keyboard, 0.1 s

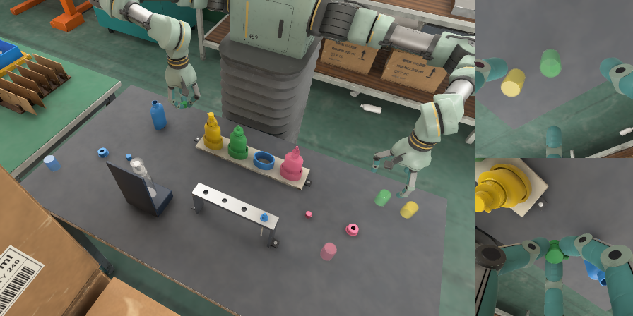R -161 668 753, 0 100 0, -97 0 24, 11, tips 0 -13 146, 12 7 146, -12 7 146. L 463 716 500, 0 100 1, -86 -1 51, 97, tips 0 56 146, 49 -29 147, -49 -28 147. Base. Camera 861, 1 79 62, 100 -1 0

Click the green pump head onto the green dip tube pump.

R> d26 r5 s9 e3 x11 L> d20 f9 s8 q4
